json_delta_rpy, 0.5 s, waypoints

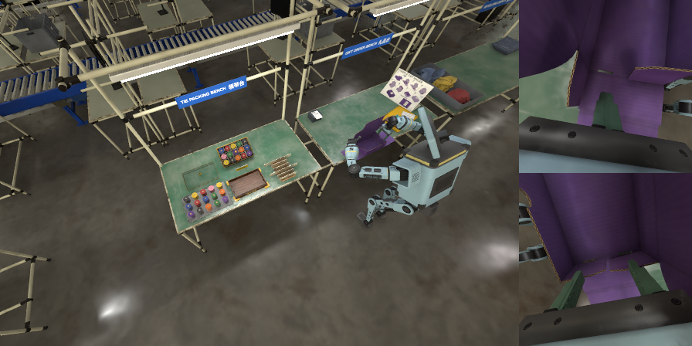R 529 -122 887, 0 7 -100, 100 2 0, 75. L 555 187 851, 12 -53 -84, -99 -3 -13, 0. Base. Camera -235 1539 2548, 48 -20 -85, -43 -90 -4

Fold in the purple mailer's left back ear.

{"right": {"position": {"x": -1.2, "y": 0.0, "z": -11.7}, "rotation": {"roll": -0.1, "pitch": 0.2, "yaw": -0.2}}, "left": {"position": {"x": 73.9, "y": 2.7, "z": -4.3}, "rotation": {"roll": -7.0, "pitch": -6.5, "yaw": -0.7}}, "base": {"forward": 0.1, "left": 0.0, "turn_left": 0.0}}
